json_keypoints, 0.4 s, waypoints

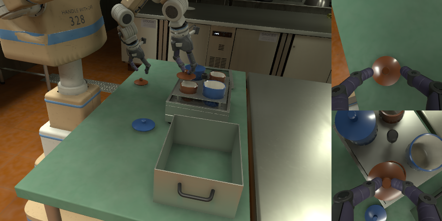R 513 -35 1005, 19 28 -94, 81 -58 -1, 11, tips 0 -15 145, 0 13 145. L 251 221 875, 13 42 -90, 96 -29 0, 43, tips 0 30 146, 0 -30 146. Base. Camera 642 -928 1343, -19 85 -50, 97 25 6
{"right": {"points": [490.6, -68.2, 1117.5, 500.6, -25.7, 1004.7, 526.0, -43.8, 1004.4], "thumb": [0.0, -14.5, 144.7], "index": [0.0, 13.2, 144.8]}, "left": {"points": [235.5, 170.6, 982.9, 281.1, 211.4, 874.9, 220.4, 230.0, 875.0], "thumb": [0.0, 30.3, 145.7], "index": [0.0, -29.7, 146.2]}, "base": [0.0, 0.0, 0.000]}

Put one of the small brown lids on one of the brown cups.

{"right": {"points": [503.4, -66.9, 1104.0, 519.1, -27.7, 991.2, 535.4, -39.4, 991.2], "thumb": [0.0, 8.4, 132.8], "index": [0.0, -19.8, 125.3]}, "left": {"points": [233.6, 170.7, 959.8, 278.5, 212.2, 851.7, 216.7, 229.5, 851.8], "thumb": [0.0, 30.4, 145.7], "index": [0.0, -30.6, 146.1]}, "base": [0.1, 0.1, 0.000]}
